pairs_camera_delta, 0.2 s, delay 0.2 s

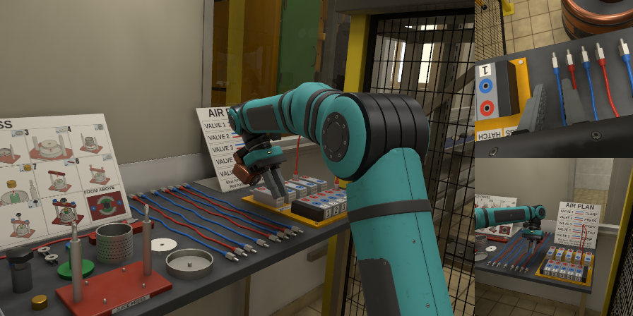R 111 91 1020, 38 90 -20, -70 15 -70, 22. Base. Camera 402, 4 -97 -22

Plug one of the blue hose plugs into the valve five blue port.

position x=+24 y=+41 z=-19 rotation rx=-1.4 ry=+4.1 rz=+1.0 | base forward=+0 left=+0 turn_left=+0.0
